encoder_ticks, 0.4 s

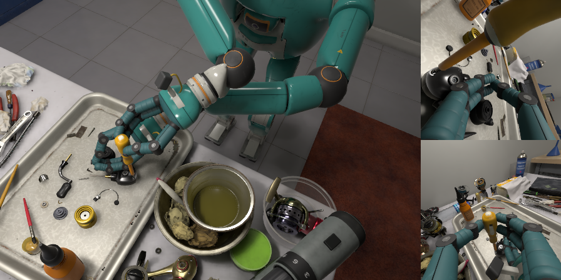R joints 148 18 -112 50 -119 81 14, 784 -21 897, 78 -49 -39, -55 -83 -7, 17, tips 0 -19 145, 12 15 146, -12 16 146. L joints 116 34 -76 70 -155 34 35, 797 -96 782, 81 -46 -35, 1 -60 80, 0, tips 0 7 145, 12 -1 145, -12 -2 146. Torso joints 231. Camera 1026 223 1375, -55 -20 -81, -46 88 9
3730,2253,775,2615,694,2973,2205,17,0,-19,145,12,15,146,-12,16,146,3370,2439,1185,2839,285,2438,2452,0,0,7,145,12,-1,145,-12,-2,146,231

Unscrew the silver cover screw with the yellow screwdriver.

3727,2257,772,2625,689,2968,2214,2,0,-1,138,12,0,140,-12,4,141,3361,2435,1189,2834,271,2432,2460,0,0,4,144,12,-3,145,-12,-2,146,230
